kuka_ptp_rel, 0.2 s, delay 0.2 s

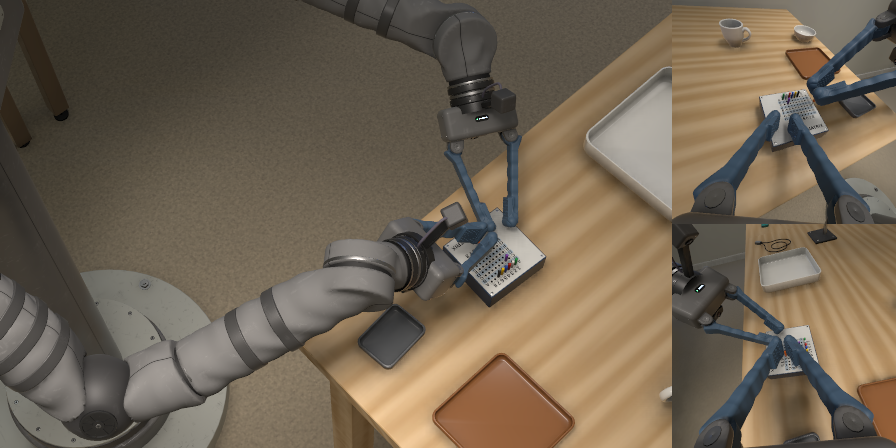R joints 32 17 -25 88 -155 67 -35, 702 -81 93, 62 53 -58, 65 -76 0, 3. L joints 58 8 -52 37 -96 64 -93, 731 -30 53, 24 -81 -54, -96 -28 0, 14. Camera 564 -750 1315, -4 49 -87, 100 4 -2

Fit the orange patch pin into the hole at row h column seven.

R: PTP_REL {A1 -0.10, A2 -0.03, A3 -0.01, A4 -0.29, A5 0.20, A6 -0.36, A7 -0.15}
R: GRIP(0.0)
L: GRIP(13.9)
